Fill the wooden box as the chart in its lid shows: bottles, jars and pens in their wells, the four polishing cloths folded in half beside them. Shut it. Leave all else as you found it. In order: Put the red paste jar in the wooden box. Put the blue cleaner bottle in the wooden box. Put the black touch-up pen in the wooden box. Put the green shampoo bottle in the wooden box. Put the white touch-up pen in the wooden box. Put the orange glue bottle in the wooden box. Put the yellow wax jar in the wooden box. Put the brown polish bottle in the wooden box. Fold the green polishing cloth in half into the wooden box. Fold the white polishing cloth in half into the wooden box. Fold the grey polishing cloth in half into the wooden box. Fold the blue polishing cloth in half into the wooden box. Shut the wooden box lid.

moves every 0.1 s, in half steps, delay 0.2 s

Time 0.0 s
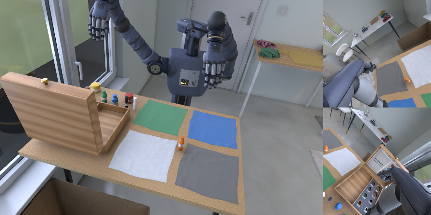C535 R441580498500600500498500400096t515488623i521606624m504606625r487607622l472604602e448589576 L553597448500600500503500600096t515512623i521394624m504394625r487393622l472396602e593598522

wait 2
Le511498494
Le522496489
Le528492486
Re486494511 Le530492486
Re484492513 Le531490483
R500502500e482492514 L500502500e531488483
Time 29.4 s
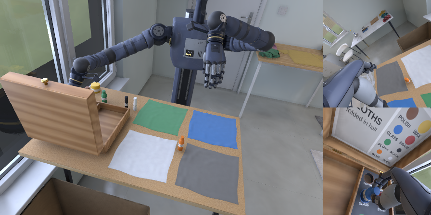C535 R409661455500600500452500412014t515532624i524561625m506562626r490543556l478542551e431631554 L553597448500600500503500600096t515512623i521394624m504394625r487393622l472396602e624572504

R500510500
R500510502
R500510502
R500508500
hold
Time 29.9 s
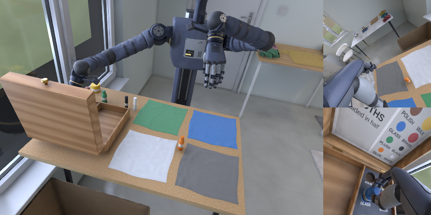C535 R409664455500600500452500412014t515532624i524561625m506562625r490543556l478542551e431632555 L553597448500600500503500600096t515512623i521394624m504394625r487393622l472396602e624572504

hold
Rt502516495i499492497
R500502500
hold
hold
hold
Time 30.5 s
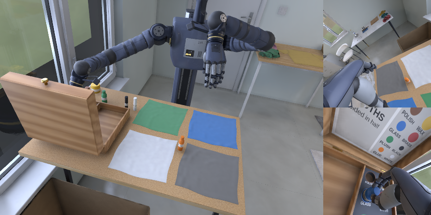C535 R409664455500600500452500412014t515532624i524560625m506561625r490543556l478542551e431632555 L553597448500600500503500600096t515512623i521394624m504394625r487393622l472396602e624572504

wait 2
Rt501512497i499495498m500494498
Rt500503499i500498499m500498499
Rt500499500i500501500m500501500
Rt500498500i500502500m500502500
Rt500498500i500504500m500504500
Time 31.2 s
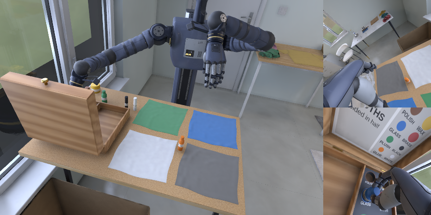C535 R409664455500600500452500412016t514530624i524560625m506562625r490543556l478542551e431632555 L553597448500600500503500600096t515512623i521394624m504394625r487393622l472396602e624572504

Rt500496500i500505500m500505500r500500501
Rt501493500i500507501m500507500r500499502l500500503
Rt501496500i500506501m500505500r500498506l501498505
Rr500499504l501497504
Rl501498504
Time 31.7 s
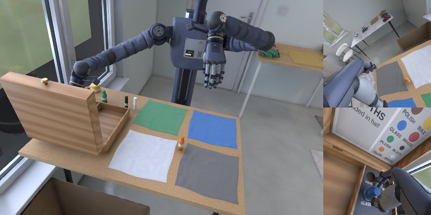C535 R409664455500600500452500412031t515523624i524569625m506570625r490541559l478541554e431632555 L553597448500600500503500600096t515512623i521394624m504394625r487393622l472396602e624572504

Rr500498503l500499504
Rr500498503l500500503
Rr500499503
Rr500500502
hold
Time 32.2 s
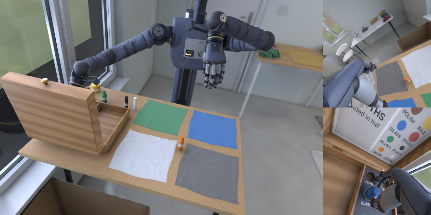C535 R409664455500600500452500412032t515523624i524570626m506570625r490539564l478539559e431632555 L553597448500600500503500600096t515512623i521394624m504394625r487393622l472396602e624572504

R500496500r500501501
R500486500r500501501
R502474500
R502460502
R505450505
R517454515500496500500
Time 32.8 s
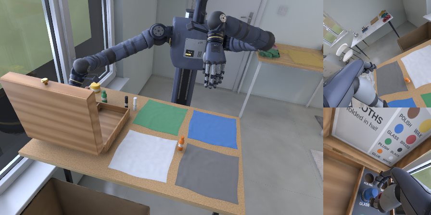C535 R409658455500600500452500412032t515523624i524570626m506570625r490540566l478539559e431631554 L553597448500600500503500600096t515512623i521394624m504394625r487393622l472396602e624572504

R532468526500492500500t500498500i500502500m500502500
R542482538500488500500
R550492545500486498500
R555500548502486498500
R557500548502486500500
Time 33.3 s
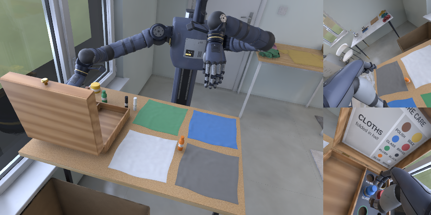C535 R419652464500600500461499408035t515522624i524572626m506572625r490540566l478539559e427627562 L553597448500600500503500600096t515512623i521394624m504394625r487393622l472396602e624572504

R557500548500484500500
R557500548500484498500
R557500548502486498500
R555500548502486498500
R557500548500484498500
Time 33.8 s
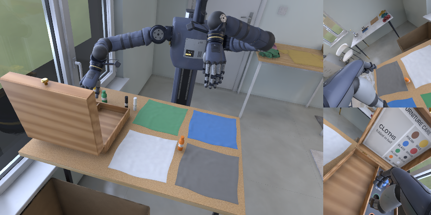C535 R433652476499600500472500404035t515522624i524572626m506572625r490540566l478539559e422620576 L553597448500600500503500600096t515512623i521394624m504394625r487393622l472396602e624572504

R559500547500484500500
R557500550502484500500
R555500548502486500500
R555502548502486500500
R555502548502484500500
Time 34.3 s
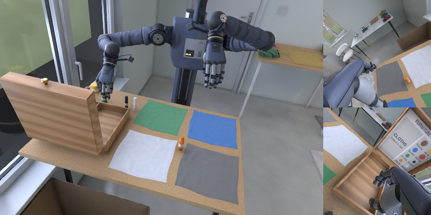C535 R449651489500600500486500401035t515522624i524572626m506572625r490540566l478539559e422622586 L553597448500600500503500600096t515512623i521394624m504394625r487393622l472396602e624572504

R555500548500484500500
R554502546500486500500
R547512539502488498500
R535524530502490500500
R520538516
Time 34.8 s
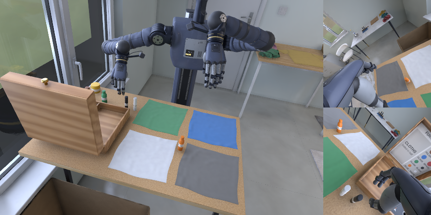C535 R464653502500600500501500400035t515522624i524572626m506572625r490540566l478539559e426632592 L553597448500600500503500600096t515512623i521394624m504394625r487393622l472396602e624572504

R507544507
R500538502
R500526500
R500520500
R500520500
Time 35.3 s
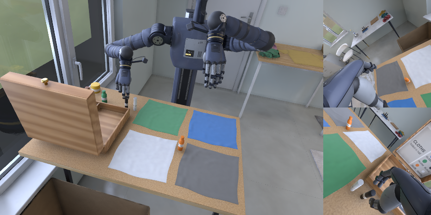C535 R465662504500600500502500400035t515522624i524572626m506572625r490540566l478539559e429637596 L553597448500600500503500600096t515512623i521394624m504394625r487393622l472396602e624572504

R500516500
R500512500
hold
hold
Rt500501500i500498500m500499500
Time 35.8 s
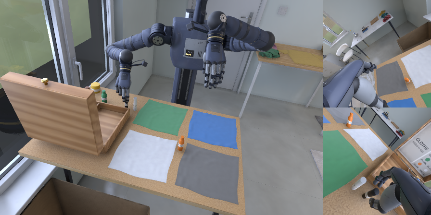C535 R465666504500600500502500400035t515522624i524572626m506572625r490540566l478539559e430639597 L553597448500600500503500600096t515512623i521394624m504394625r487393622l472396602e624572504

Rt500505500i500494500m500495500
hold
Rt500504500i499494500m500495500
Rt500504500i499494500m500495500
Ri500494500m500495500
Rt500504500i500494500m500495500
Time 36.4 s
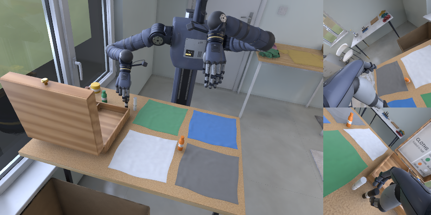C535 R465666504500600500502500400024t515527624i524565626m506567625r490540566l478539559e430639597 L553597448500600500503500600096t515512623i521394624m504394625r487393622l472396602e624572504

Rt500504500i500494500m500495500
Rt500504500i500494500m500495500
Rt500504500i500493499m500495500
Rt500499500i500499499m500495500
Rt500506499i499496499m500498499
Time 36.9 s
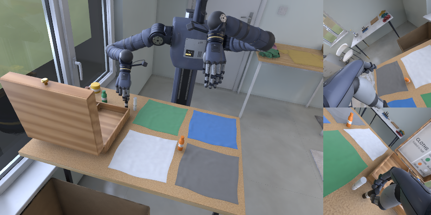C535 R465666504500600500502500400012t515531625i524557626m506559626r490540566l478539559e430639597 L553597448500600500503500600096t515512623i521394624m504394625r487393622l472396602e624572504

Rt501514496i498494498m500497497r500500498l501500498
Rt502518494i498492497m500495496r500500497
Rt502513496i499494498r500500497l501500497
Ri499493497r500500497
Rr500500497l500500498
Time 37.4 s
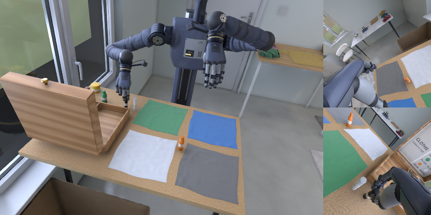C535 R465666504500600500502500400009t515533624i524555626m506559625r490540564l479539557e430639597 L553597448500600500503500600096t515512623i521394624m504394625r487393622l472396602e624572504

Rr500500497l500500498
hold
Rt502514496r500501497l500501498
R500492500l500501498
R500482500r500501498l500501498
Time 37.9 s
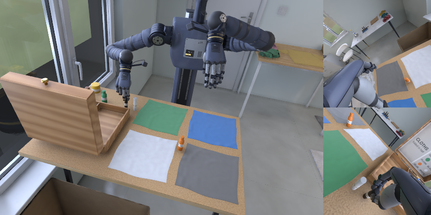C535 R465666504500600500502500400009t515532624i525555625m507558625r490540559l479540554e430639597 L553597448500600500503500600096t515512623i521394624m504394625r487393622l472396602e624572504

R502464500i498492497m499493497r500501498
R502448500t502515495l500501499
R500436500r499501499l500501499
R500428500r499501499e479462478
R496430499e481460477
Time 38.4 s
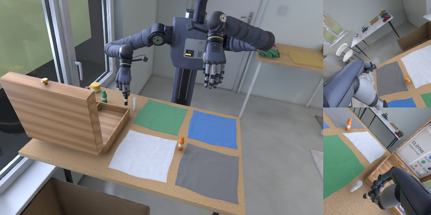C535 R465655504500600500502500400009t515533624i525554625m506558625r490542556l478541551e427634593 L553597448500600500503500600096t515512623i521394624m504394625r487393622l472396602e624572504

R489436496t502515495i497492497m500492497r500501499e484464481
R476450491500504498500t502516495
R460466486500510498500r500501500
R447482480500512500500
R438492474500514500500
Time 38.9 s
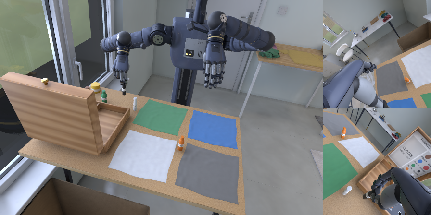C535 R459639501500600500497500400009t515533624i524555625m506559625r490543556l478542551e424627589 L553597448500600500503500600096t515512623i521394624m504394625r487393622l472396602e624572504

R431500473500516500500
R429502474500516502500
R429500474500514502500
R431498473500514500500
R431500473500516500500
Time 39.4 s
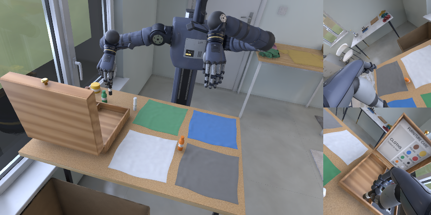C535 R442639495500600500485500401009t515533624i524555625m506559625r490543556l478542551e423625588 L553597448500600500503500600096t515512623i521394624m504394625r487393622l472396602e624572504

R431500471498516502500
R429500474498516502500
R429498474500516500500e492464489
R431498473500514500500e490454492
R431500473498514502500
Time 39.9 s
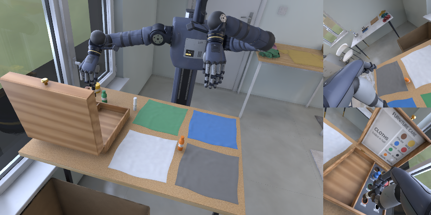C535 R422639487501600500471501404009t515533624i524555625m506559625r490543556l478542551e421618585 L553597448500600500503500600096t515512623i521394624m504394625r487393622l472396602e624572504

R431500473498516502500
R431498471500516500500
R433502473500516500500
R438506476498516500500
R451520481498512500500
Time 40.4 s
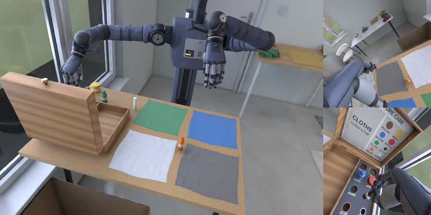C535 R404639480501600501457501410009t515533624i524555625m506559625r490543556l478542551e419599581 L553597448500600500503500600096t515512623i521394624m504394625r487393622l472396602e624572504

R467538486t503516495m500491496
R480550494500502502500
R493552497
R500544498
R502532500
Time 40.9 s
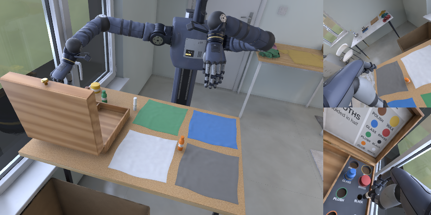C535 R395649476500600501452501412009t516533624i524555626m507559625r490543556l478542551e420590576 L552597448500600500503500600096t515512623i521394624m504394625r487393622l472396602e624572504

R502518502
hold
hold
hold
R500502500
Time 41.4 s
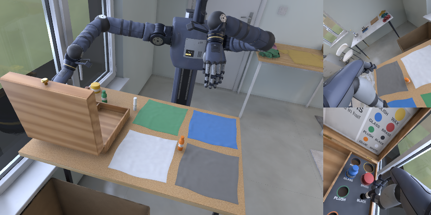C535 R395654476500600500452500412009t516533624i524555626m507558625r490543556l478542551e420591576 L553597448500600500503500600096t515512623i521394624m504394625r487393622l472396602e624572504

R500506498
R502508498
R502508498
R502508498
R500510498
R500510500
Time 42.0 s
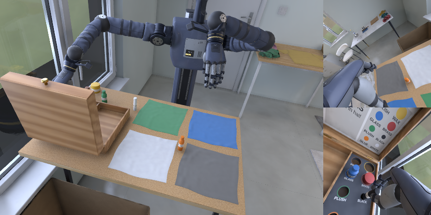C535 R395656476500600500452500412009t516533624i524555626m507558625r490543556l478542551e421590574 L553597448500600500503500600096t515512623i521394624m504394625r487393622l472396602e624572504

R500510500
R500510500
R500510500
R500512502
R500512502
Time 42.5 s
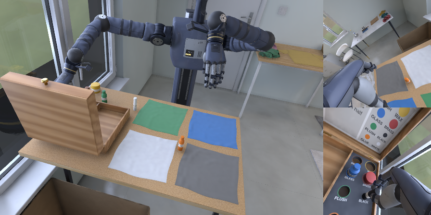C535 R395659476500600500452500412009t516533624i524555626m507558625r490543556l478542551e421589573 L553597448500600500503500600096t515512623i521394624m504394625r487393622l472396602e624572504

R500510500
R500510500
R500510500
R500512500
R500510500
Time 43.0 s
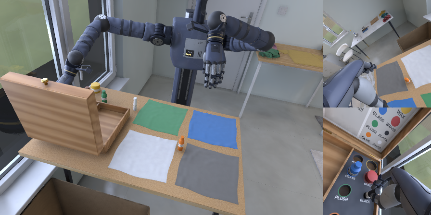C535 R395662476500600500452500412009t516533624i524555626m507558625r490543556l478542551e421589572 L553597448500600500503500600096t515512623i521394624m504394625r487393622l472396602e624572504

R502510500
R502508500
R500506502
hold
hold
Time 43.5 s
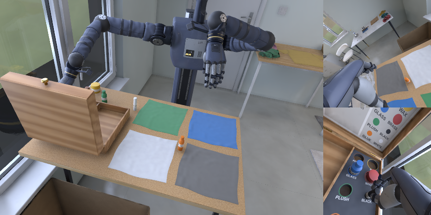C535 R396664476500600500452500412009t516533624i524555625m507558625r490543556l478542551e421589571 L553597448500600500503500600096t515512623i521394624m504394625r487393622l472396602e624572504

R500500500500500500500
R500500500
hold
hold
Rt501516494i498492497
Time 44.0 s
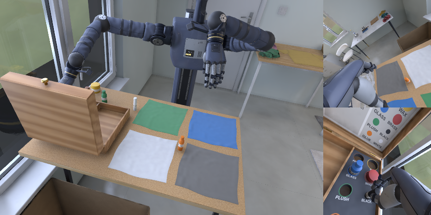C535 R395664476500600500452500412009t516533624i524555626m507558625r490543556l478542551e421589572 L553597448500600500503500600096t515512623i521394624m504394625r487393622l472396602e624572504

R500502500t500509498i499496499m499495498
Rt500501500i500499500m500499500
Rt500499500i500501500m500501500
Rt500498500i500503500m501503500
Rt500497500i500504500m500504500
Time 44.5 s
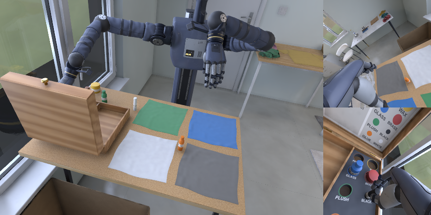C535 R395664476500600500452500412011t515531624i525556626m506559626r490543556l478542551e421589572 L553597448500600500503500600096t515512623i521394624m504394625r487393622l472396602e624572504

Rt500493500i501513501m500507500r500499502l500499501
Rt500493500i499511500m500507500r500497503l500499504
Rt500497500m500505500r500498506l500499503
Ri499502499r500500504l501499505
Rt500501500r500500503
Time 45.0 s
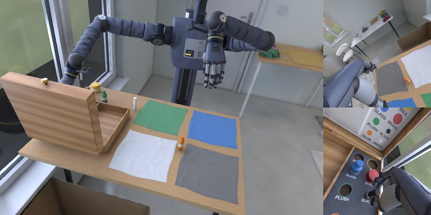C535 R395664476500600500452500412029t515524624i524568626m507568625r490541559l478540554e421589572 L553597448500600500503500600096t515512623i521394624m504394625r487393622l472396602e624572504

Rr500500502l500500503
Rr500500502l500500502
Rr500500502
Rr500500502
Rl501500501
R500494500r500500502
R500486502
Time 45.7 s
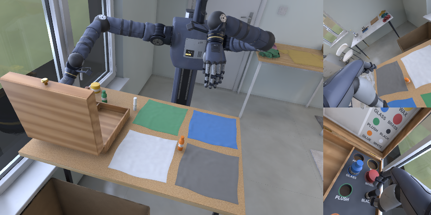C535 R395664476500600500452500412028t515525624i524568625m507568625r490541565l479540559e421589572 L553597448500600500503500600096t515512623i521394624m504394625r487393622l472396602e624572504

R501472504l500499500
R503456504
R508450509
R518456521500498498500
R533472532502496498500t500495500i500505500m500505500
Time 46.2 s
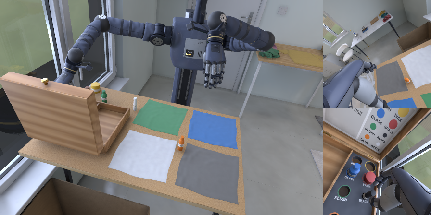C535 R397654477500600500452500412028t515525624i524568625m507568625r490541566l479539559e420591576 L553597448500600500503500600096t515512623i521394624m504394625r487393622l472396602e624572504

R543488540502494500500e504646542
R546498548500492500500e516636540
R548502556500494500500e521600543
R553500559502494502500
R555498560502492500500
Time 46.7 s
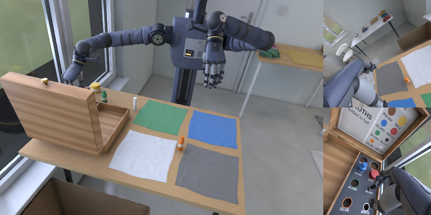C535 R407652488500600499457499410038t515520624i524573625m507573625r490541566l479539559e422623588 L552597448500600500503500600096t515512623i521394624m504394625r487393622l472396602e624572504

R553500559502492500500
R551502559502492500500
R553502559502492500500
R552502557502492500500
R552504555502494500500
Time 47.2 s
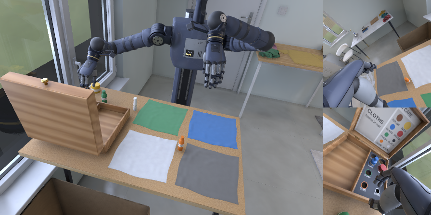C535 R421652503500600499463499407038t515520624i524573625m507573625r490541566l479539559e429638599 L552597448500600500503500600096t515512623i521394624m504394625r487393622l472396602e624572504

R547512550502494500500
R534524538502494500500
R518538521
R508544509
R503536504
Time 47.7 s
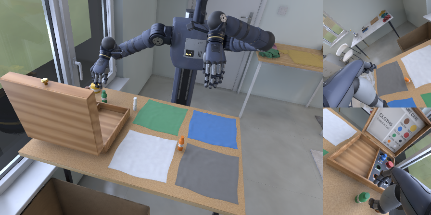C535 R432656514499600500468499405038t515520624i524573625m507573625r490541566l479539559e437646608 L553597448500600500503500600096t515512623i521394624m504394625r487393622l472396602e624572504

R500526500e507502513
R500522500
R500520500
R502516500
R502512500
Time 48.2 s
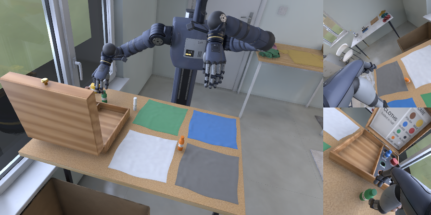C535 R432665515500600500468500405038t515520624i524573625m507573625r490541566l479539559e439648611 L553597448500600500503500600096t515512623i521394624m504394625r487393622l472396602e624572504

hold
hold
Rt500503500i500498500m500498500
Rt500506500i500495500m500495500
Rt500506500i500495500m500495500
Rt500505500i500495500m500495500
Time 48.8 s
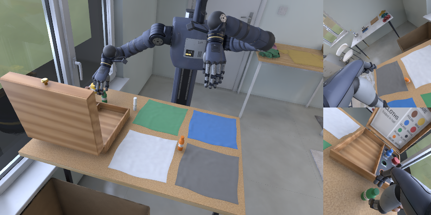C535 R432666515500600500468500405036t515522624i524572625m507572625r490541566l479539559e440648611 L553597448500600500503500600096t515512623i521394624m504394625r487393622l472396602e624572504

Rt500504500i500495500m500495500
Rt500504500i500495500m500495500
Rt500504500i500495500m500494500
Rt500504500i500495500m500494500
Rt500504500i500495500m500494500
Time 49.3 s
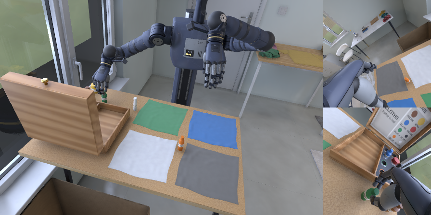C535 R432666515500600500468500405018t515530624i524563625m507563626r490541566l479539559e440648611 L553597448500600500503500600096t515512623i521394624m504394625r487393622l472396602e624572504

Rt499500500i500495500m500494500
Ri500494500m500500499
Ri500494500
Ri500494499
Rt501508498i499498499m499495499r500500499
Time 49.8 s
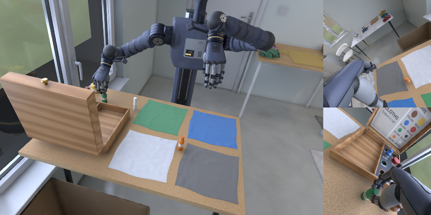C535 R432666515500600500468500405013t515529625i524556626m507559626r490541566l479539559e440648611 L553597448500600500503500600096t515512623i521394624m504394625r487393622l472396602e624572504

Rt502514496i498496498m499492498r500500497l500501498
Rm500494498l501500497
Rt502513496i499494497m500494497r500500497l501501497
Rr500500497l501501497
Rr500500497
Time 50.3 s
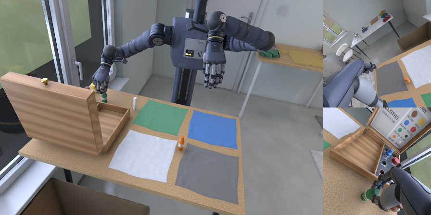C535 R432666515500600500468500405010t515532624i524555626m506558625r490541563l479539557e440648611 L553597448500600500503500600096t515512623i521394624m504394625r487393622l472396602e624572504

Rt501513497m499493498r500500497l500500498
Ri498494498r500500497l500500498
hold
R500492500m500493497r500501497l500501498
R500482500
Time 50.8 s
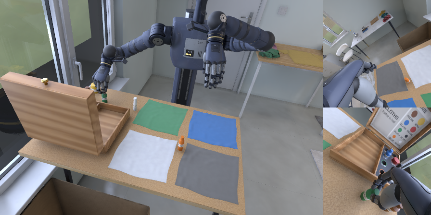C535 R432666515500600500468500405010t516532625i524555625m506558626r490541559l479540553e440648611 L553597448500600500503500600096t515512623i521394624m504394625r487393622l472396602e624572504

R500464500
R500448500
R499440496t500512496r499501499l500501499
R496442491
R489454478500502500500
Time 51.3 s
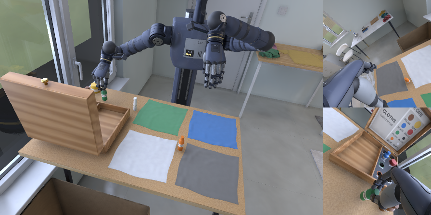C535 R432657515500600500468500405010t516532625i524555625m506558626r490541557l478541552e436645608 L553597448500600500503500600096t515512623i521394624m504394625r487393622l472396602e624572504

R485466464500504500500
R480480451500506498500
R474492440500508500500
R471498437500508500500t500513496m500493496r500501500
R472498434498508500500t500515496m500492496e472444461
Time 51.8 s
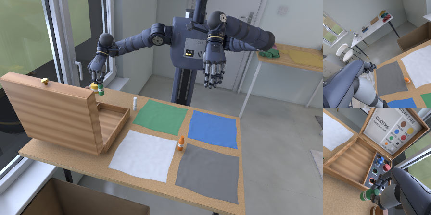C535 R428647505500600500465500406010t515532624i524555625m506558626r490542556l478542551e428635597 L553597448500600500503500600096t515512623i521394624m504394625r487393622l472396602e624572504

R474500434498508500500t500517495i499493498m500491496e472432461
R472500434500508500500t500518494i498492497m499490495
R472500434498508500500
R472500434498508500500
R473500436498508500500i499493497
